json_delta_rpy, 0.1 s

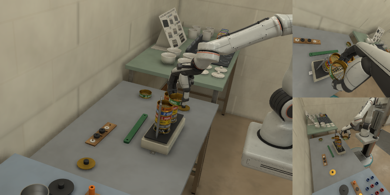R 514 113 1035, -1 1 -100, 71 -70 -1, 73, tips 22 18 176, 34 113 178, 9 112 177, -15 61 79, -31 59 72. Base. Camera 223 1408 1688, 29 -84 -45, -93 -37 9

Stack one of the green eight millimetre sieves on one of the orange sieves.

{"arm": {"position": {"x": 17.1, "y": -14.3, "z": -3.4}, "grip": 0.43}}
